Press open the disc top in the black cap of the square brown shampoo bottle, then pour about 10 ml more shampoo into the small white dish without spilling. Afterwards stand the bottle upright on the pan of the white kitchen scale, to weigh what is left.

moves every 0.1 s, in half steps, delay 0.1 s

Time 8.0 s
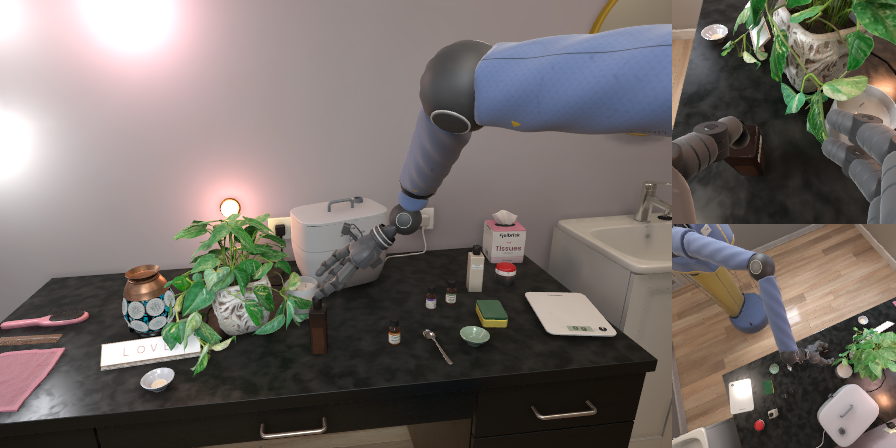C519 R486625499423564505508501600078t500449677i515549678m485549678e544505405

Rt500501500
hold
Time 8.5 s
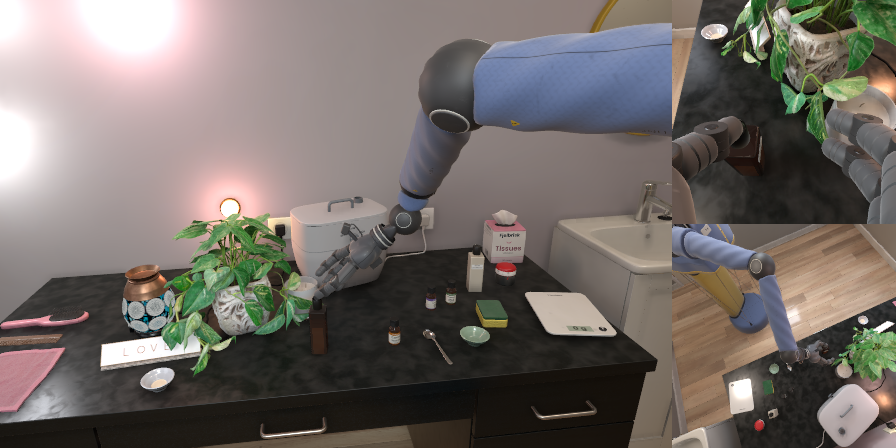C519 R486625499423564506508501600077t500449676i515549678m485549678e544505405

R507474477
R511480460503500501500t500499500
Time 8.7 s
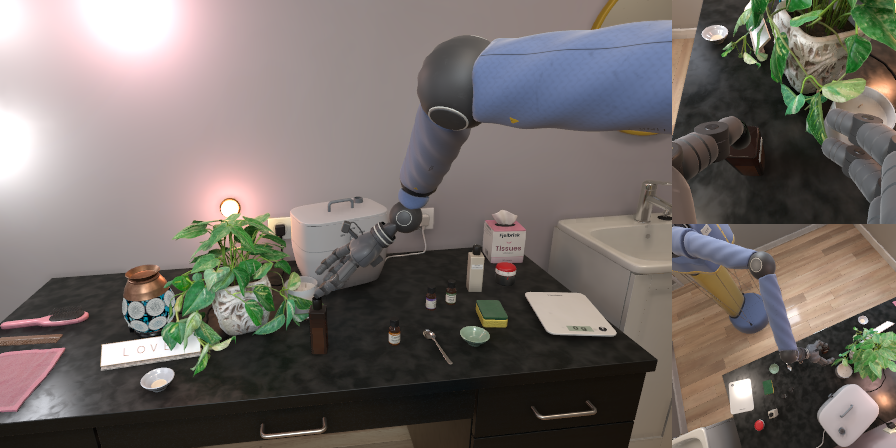C519 R486623498423564506508501600077t500450676i515549678m485549678e543503404

R511490450
R514496451
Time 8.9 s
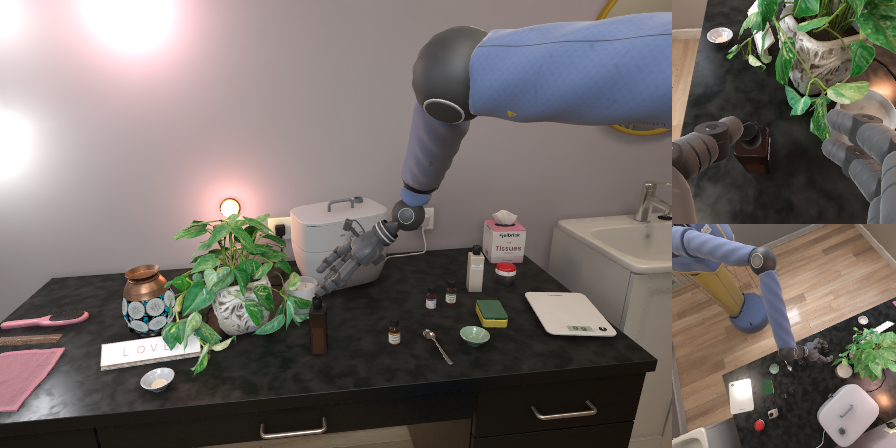C519 R487621494423564507509500600077t500450676i515549678m485549678e540500401

R511498460
R508498471499500503500
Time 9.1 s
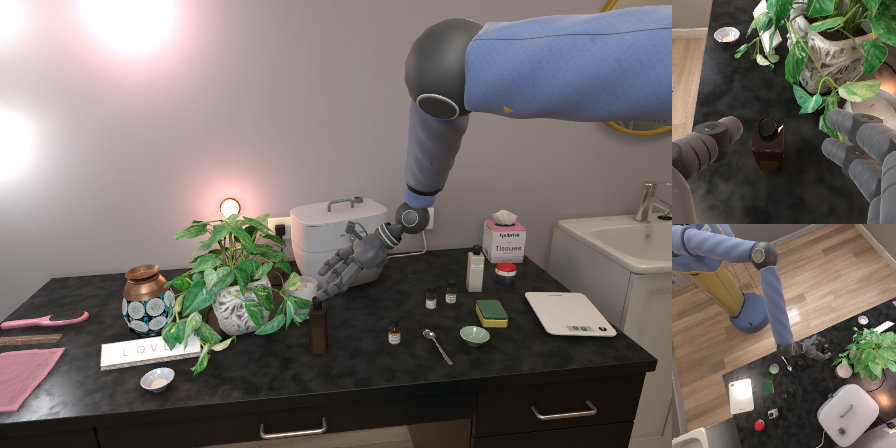C519 R489621489423564507509499600077t500449676i515549678m485549678e537499397

R504498483e506504510
hold
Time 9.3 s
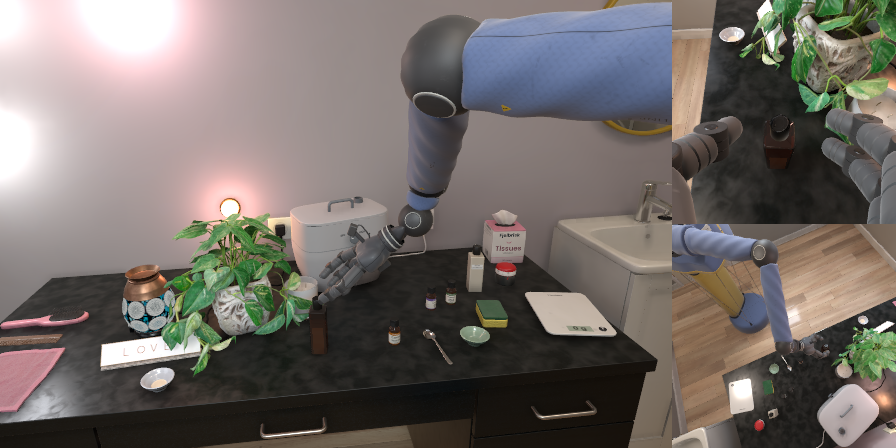C519 R490621486423563507509500600077t500449676i515549678m485549678e536499396

hold
hold
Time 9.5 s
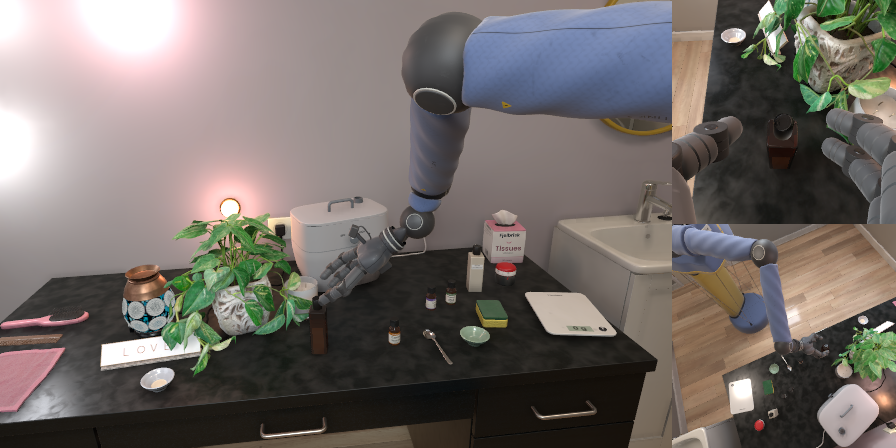C519 R490621486423563507509500600077t500449676i515549678m485549678e537498396

hold
R501496494
hold
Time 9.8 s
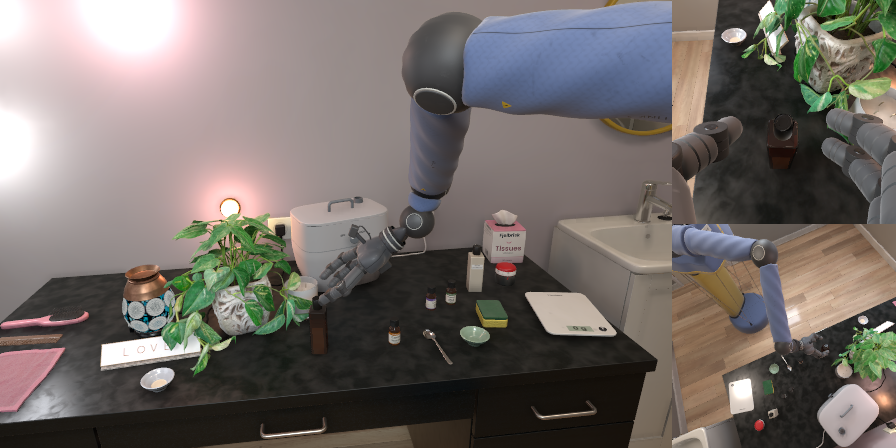C519 R490621485423563507509500600077t500449676i515549678m485549678e537498396

hold
hold
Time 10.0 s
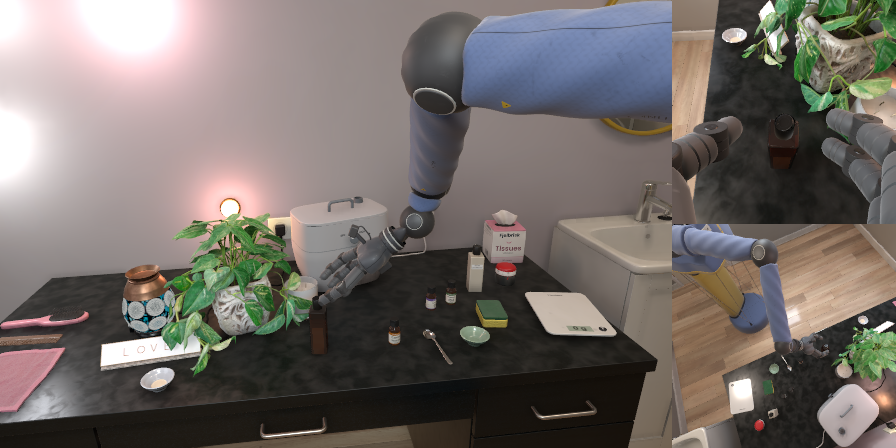C519 R490621485423563507509500600077t500449676i515549678m485549678e537498396

R496518498499498498500t500505500i500495500m500495500
R490542499499496498500
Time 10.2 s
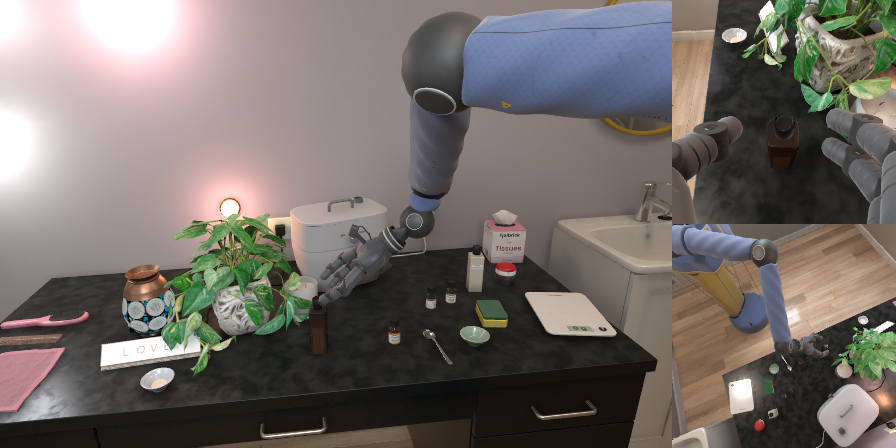C519 R490622485423563507508500600077t500449676i515549678m485549678e537498396

R487552501t500505500i500495500m500495500
R488550503500498500500t500505500i500495500m500495500
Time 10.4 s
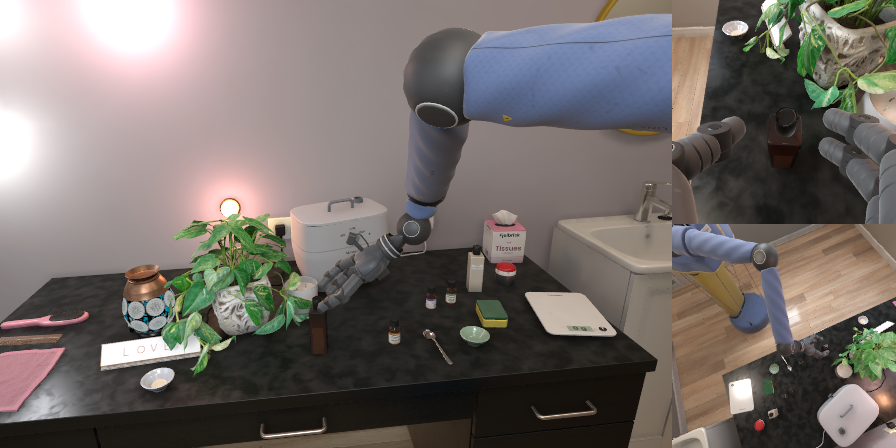C519 R488628486423564505507501600070t500453677i515545678m485545678e537502397

R487548499t500505500i500495500m500495500e506562506
R489546497t500505500i500495500m500495500e499568494
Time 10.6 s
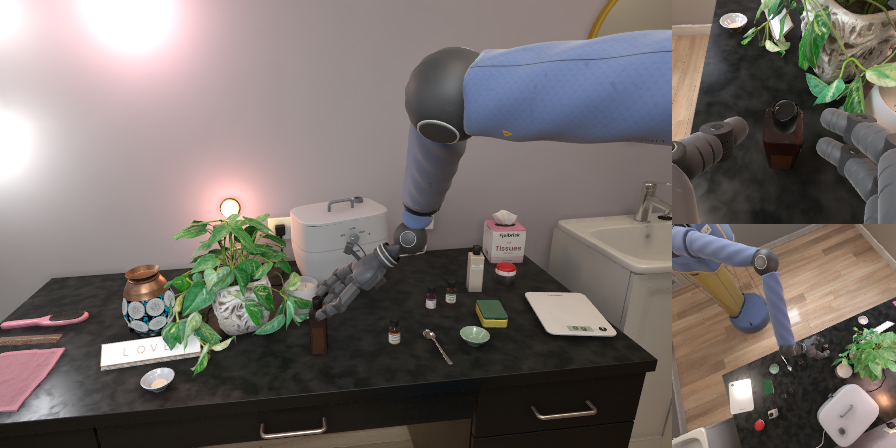C519 R487634486423564504506501600065t500455677i515543678m485543678e538507398

R490538495t500505500i500495500m500495500
R495526496t500505500i500495500m500495500
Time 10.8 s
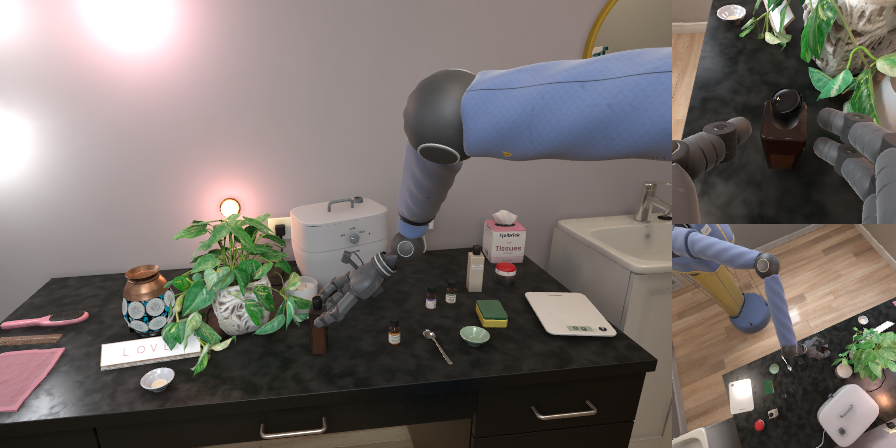C519 R485639486423564504506501600059t500458677i515540678m485540678e538514397

R498512497t500505500i500495500m500495500
Rt500505500i500495500m500495500
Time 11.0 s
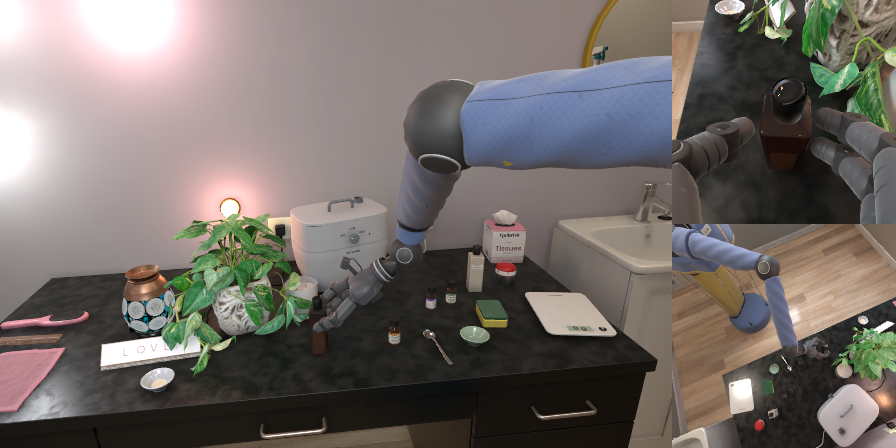C519 R485642486423564504506501600053t500461677i515537678m485537678e538517397

Rt500505500i500495500m500495500
Rt500505500i500495500m500495500
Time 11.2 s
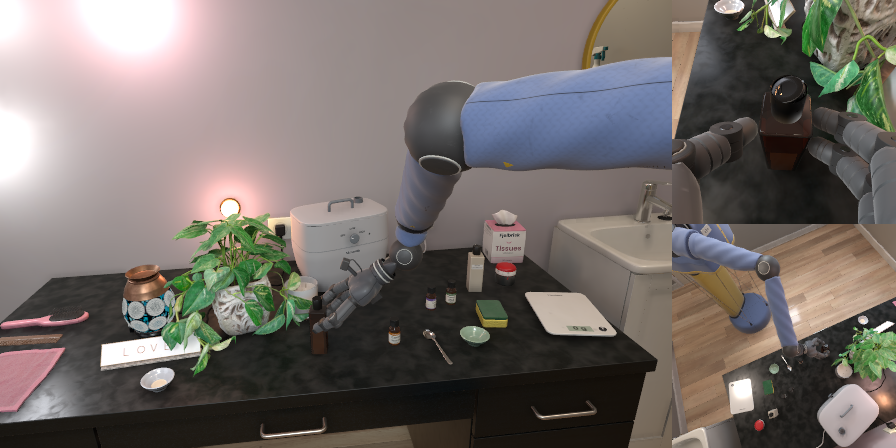C519 R485642486423564504506501600048t500464677i515534678m485534678e538518397

Rt500505500i500495500m500495500
Rt500505500i500495500m500495500
